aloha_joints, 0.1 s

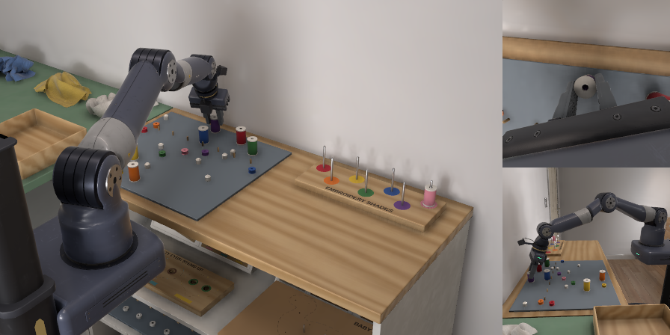R joints -20 81 25 0 52 -1, 768 263 48, 35 13 -93, 36 -93 1, 29. Torso joints 534. Base. Camera -700 -991 1009, 69 52 -51, 59 -80 -3
[-0.356, 1.414, 0.431, -0.002, 0.909, -0.012, 0.26, 0.534, 0.000, 0.000, 0.000]

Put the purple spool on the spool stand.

[-0.354, 1.400, 0.441, 0.003, 0.912, -0.006, 0.22, 0.534, 0.000, 0.000, 0.000]
